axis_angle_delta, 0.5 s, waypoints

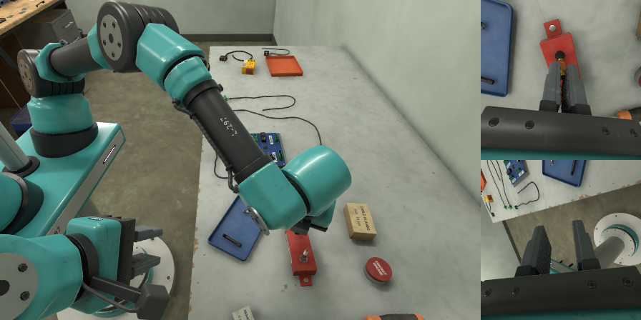R 476 -281 211, 34 63 -70, 2 -75 -66, 30. L 729 -132 88, 8 24 -97, 96 -29 1, 6. Camera 623 -452 565, -6 71 -70, 100 10 2

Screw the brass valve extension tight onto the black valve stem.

right position: 0.0 0.0 0.0
left position: -0.8 0.9 0.0; rotation: 0.01 -0.01 -1.00 61.9; gripper: 0.0
